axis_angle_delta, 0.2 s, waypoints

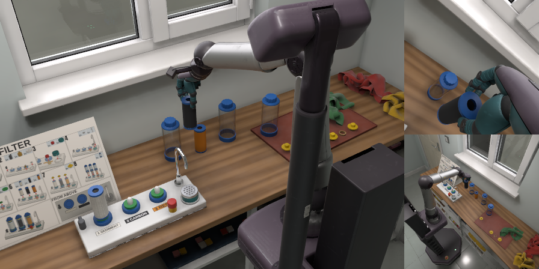R 557 87 1105, 0 0 -100, 100 -1 0, 39, tips 15 19 124, 24 73 125, 6 73 125, -10 42 56, -22 42 51. Base. Camera -507 595 1868, 70 -37 -61, -49 -87 -4

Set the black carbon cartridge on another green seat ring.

position: -1.2 6.4 0.0; rotation: 1.00 -0.04 -0.05 0.2; gripper: 2.4; thumb: 0.0 1.1 -0.2; index: -0.1 -0.6 -0.1; middle: 0.1 -0.6 -0.2; ring: 0.0 0.0 0.0; little: 0.1 -0.1 0.1
base: 0.0 0.0 0.0
